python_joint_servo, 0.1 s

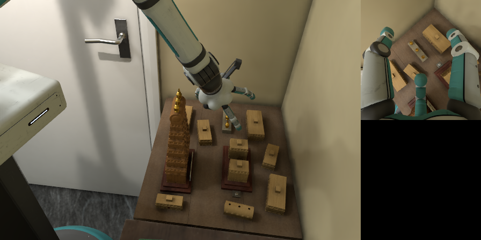R joints -50 51 98 90 16 43, 440 559 151, 12 56 -82, 22 -82 -53, 119, tips 0 -92 146, 85 -27 146, 53 72 146, 12 -17 93, -86 -28 146. Torso joints 781. Base. Camera 623 -163 753, -31 67 -67, 91 42 0
arm.servo_j([-0.872, 0.884, 1.705, 1.577, 0.275, 0.758])
arm.gripper.move(0.119)
arm.move_thumb(0.000, -0.092, 0.146)
arm.move_index(0.085, -0.027, 0.146)
arm.move_middle(0.053, 0.072, 0.146)
arm.move_ring(0.012, -0.017, 0.093)
arm.move_little(-0.086, -0.028, 0.146)
torso.move(0.781)
base.move(0.000, 0.000, 0.000)

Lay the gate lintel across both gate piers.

arm.servo_j([-1.015, 0.860, 1.740, 1.744, 0.062, 0.911])
arm.move_thumb(0.000, -0.093, 0.146)
arm.move_index(0.084, -0.027, 0.147)
